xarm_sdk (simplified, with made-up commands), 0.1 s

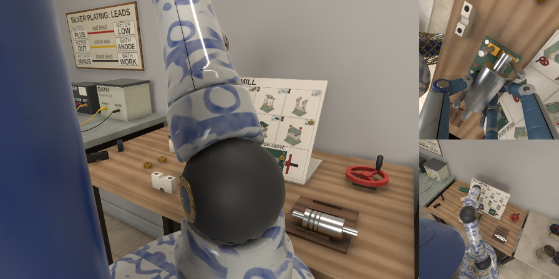R 442 287 126, -16 -1 -99, 99 -2 -15, 27, tips 0 -30 146, 8 15 141, -10 14 141. Base. Camera -167 -131 383, 77 54 -33, 56 -83 -4
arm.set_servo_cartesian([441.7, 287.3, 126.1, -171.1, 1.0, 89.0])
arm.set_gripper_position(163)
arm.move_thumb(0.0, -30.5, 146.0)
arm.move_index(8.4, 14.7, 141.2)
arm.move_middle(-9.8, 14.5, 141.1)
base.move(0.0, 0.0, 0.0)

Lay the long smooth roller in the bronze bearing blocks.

arm.set_servo_cartesian([441.2, 288.7, 105.3, -170.9, -0.1, 89.1])
arm.set_gripper_position(75)
arm.move_thumb(0.0, -6.0, 135.9)
arm.move_index(-1.0, -0.5, 132.0)
arm.move_middle(1.0, -0.2, 132.6)
